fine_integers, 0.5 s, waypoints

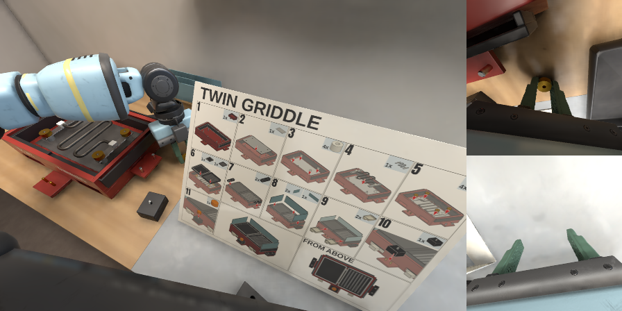R 282 -462 113, 1 0 -100, -26 -97 0, 80. L 512 205 16, -15 -14 -98, 71 -70 0, 23. Base. Head 10 50. Camera 200 13 427, 63 11 -77, 17 -98 0
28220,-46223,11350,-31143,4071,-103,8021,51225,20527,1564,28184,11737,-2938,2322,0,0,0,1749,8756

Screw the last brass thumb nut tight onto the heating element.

28220,-46223,11351,-31142,4071,-105,8021,50198,23642,9909,26894,14105,-2761,7,5,-9,2,1743,8758
